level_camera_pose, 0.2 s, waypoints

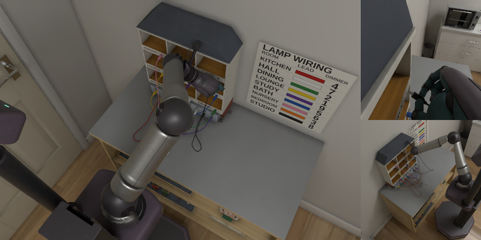R 92 1035 794, 31 87 39, 79 0 -61, 0, tips 20 36 106, 19 56 108, 7 45 63, -10 43 56, -22 42 51. Base. Camera 1327, -4 85 52, 100 5 0
R523759448531587539579500439000t500500500i500500500m500500500r500500500l500500500 B500500500

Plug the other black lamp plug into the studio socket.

R524759449531587539579500439000t497507496i502490493m500501499r500501499l500500499
